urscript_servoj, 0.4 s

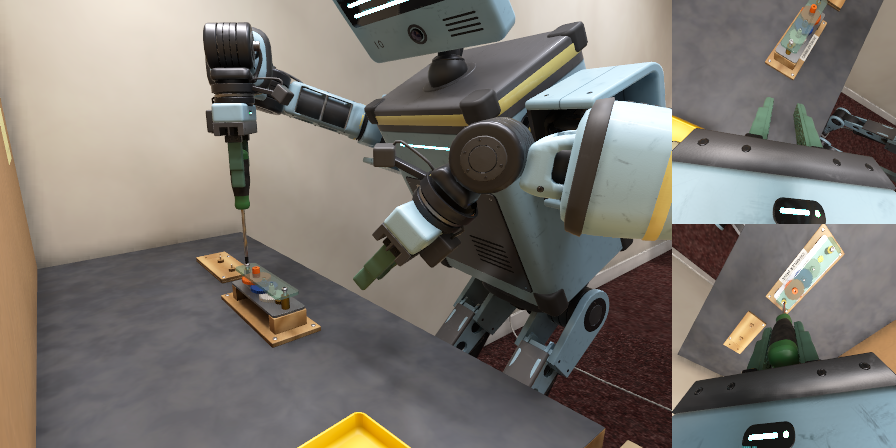R joints 140 20 -90 88 -71 97 -85, 508 -62 223, 0 0 -100, 42 91 0, 29. L joints 98 80 -64 139 -87 54 -3, 408 209 126, 32 -58 -75, -87 -49 1, 30. Torso joints 362. Base. Camera 658 642 322, -41 -88 -25, -91 42 -2
servoj([2.4469, 0.3459, -1.5718, 1.5372, -1.2436, 1.6952, -1.4908]) # right
rq_move(188) # right
servoj([1.7114, 1.3938, -1.1223, 2.4263, -1.5248, 0.9385, -0.0517]) # left
rq_move(186) # left
set_torso([0.362])
set_base([0.000, 0.000, 0.0000])

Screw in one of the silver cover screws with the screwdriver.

servoj([2.5088, 0.3461, -1.6643, 1.5409, -1.1852, 1.6251, -0.6507]) # right
rq_move(254) # right
servoj([1.7127, 1.3926, -1.1215, 2.4256, -1.5240, 0.9401, -0.0512]) # left
